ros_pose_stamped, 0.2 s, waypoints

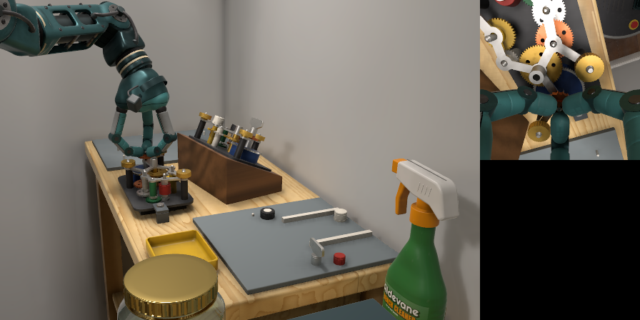R 292 238 66, 0 0 -100, -88 48 0, 8, tips 0 -13 136, 10 6 136, -11 6 137. Base. Camera 458 -701 379, 1 95 -32, 100 -1 1
pose: {position: {x: 0.2919, y: 0.2384, z: 0.0661}, orientation: {x: 0.509, y: -0.861, z: -0.001, w: 0.001}}
gripper: {position: 0.0080}
thumb: {thumb_x: 0.0000, thumb_y: -0.0125, thumb_z: 0.1364}
index: {index_x: 0.0102, index_y: 0.0059, index_z: 0.1365}
middle: {middle_x: -0.0110, middle_y: 0.0063, middle_z: 0.1370}
base: {forward: 0.0000, left: 0.0000, turn_left: 0.000}

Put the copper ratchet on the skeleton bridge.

pose: {position: {x: 0.2919, y: 0.2385, z: 0.0610}, orientation: {x: 0.509, y: -0.861, z: -0.001, w: 0.001}}
gripper: {position: 0.0000}
thumb: {thumb_x: 0.0000, thumb_y: -0.0076, thumb_z: 0.1326}
index: {index_x: 0.0042, index_y: 0.0019, index_z: 0.1315}
middle: {middle_x: -0.0040, middle_y: 0.0004, middle_z: 0.1317}
